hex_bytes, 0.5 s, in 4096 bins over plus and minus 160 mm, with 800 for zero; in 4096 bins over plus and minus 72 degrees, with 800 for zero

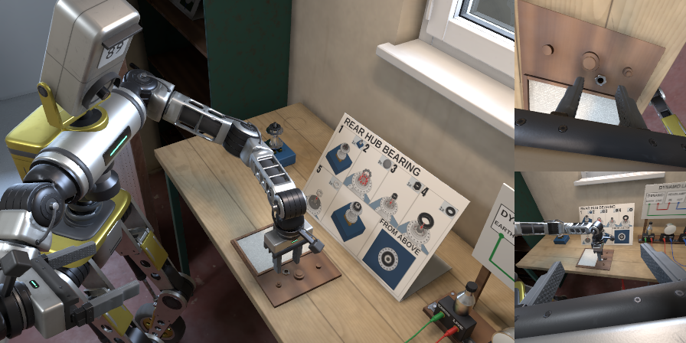R -222 578 452, 69 26 67, 71 -10 -70, 110. L 72 970 776, 0 100 0, -85 0 -53, 46. Base. Camera 1019, 0 65 76, 100 0 0

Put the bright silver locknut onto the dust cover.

800800800800800800000806804877800800800BEE800800800
